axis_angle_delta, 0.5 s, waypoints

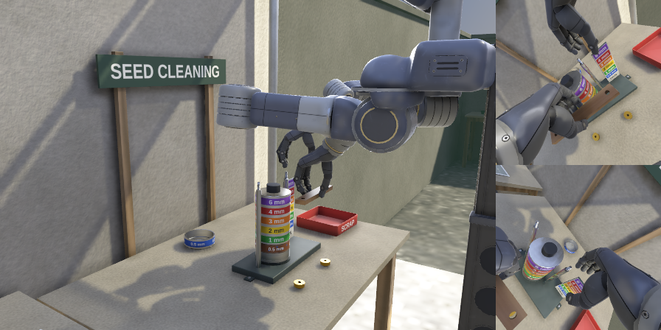R 431 -114 293, 0 0 -100, 92 38 0, 56, tips 15 12 124, 21 82 126, 4 83 126, -13 83 122, -27 85 109. L 321 -12 247, 0 0 -100, -100 9 0, 22, tips 16 -28 124, 21 -66 126, 4 -65 125, -13 -63 122, -28 -61 109. Base. Camera -150 999 561, 55 -81 -21, -83 -56 0

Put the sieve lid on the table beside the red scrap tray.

right position: 2.0 9.9 -1.4; rotation: 0.01 0.03 -1.00 8.1; gripper: 5.6; thumb: 0.0 0.0 0.0; index: 0.0 0.0 0.0; middle: 0.0 -0.1 0.0; ring: 0.0 0.0 0.0; little: 0.0 0.0 0.0
left position: -3.8 0.1 -12.1; rotation: 0.14 0.93 -0.35 0.3; gripper: 0.8; thumb: 0.2 -2.9 -1.1; index: -0.1 1.6 -0.6; middle: 0.0 0.7 -0.3; ring: 0.1 0.6 -0.2
